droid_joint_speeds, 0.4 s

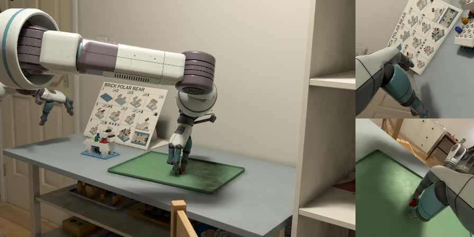R joints 102 69 -98 92 104 -98 -148, 537 -506 28, 0 0 -100, -98 17 0, 14, tips 22 34 153, 23 83 155, 9 54 93. L joints 76 52 -67 129 12 -73 40, 679 148 142, 40 26 -88, -84 48 -24, 119, tips 22 14 152, 30 -130 154, 6 -130 154. Torso joints 433. Camera -1048 -1081 567, 92 34 -20, 35 -94 3

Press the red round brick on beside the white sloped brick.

[0.00, 0.00, 0.00, 0.00, 0.00, 0.00, 0.00, 0.96, -0.001, 0.013, 0.000, 0.003, -0.017, 0.000, 0.000, 0.000, 0.000, 0.00, 0.00, 0.00, 0.00, 0.00, 0.00, 0.00, 0.00, 0.000, 0.000, 0.000, 0.000, 0.000, 0.000, 0.000, 0.000, 0.000, 0.000]
